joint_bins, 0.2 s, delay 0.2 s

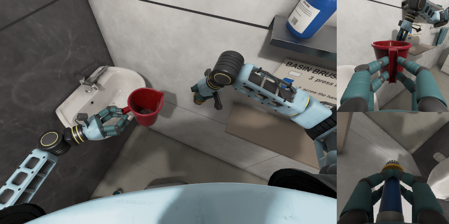R joints 42 51 -50 122 50 -90 -41, 468 -190 1030, 34 4 -94, -12 99 -1, 0, tips 19 -5 127, 19 5 129, -19 12 129, -19 -15 130. L joints -22 43 -5 117 123 -45 0, 392 124 1043, 38 -92 -10, -92 -38 0, 11, tips 18 14 131, 19 -13 131, -19 -14 131, -19 13 130. Torso joints 820. Base. Camera 120 -8 1504, 51 -6 -86, -12 -99 0

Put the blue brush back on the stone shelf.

128 128 128 128 128 128 128 0 128 128 128 128 128 128 128 128 128 128 128 128 128 128 128 128 128 128 128 0 128 128 128 128 128 128 128 128 128 128 128 128 128 125 128 106
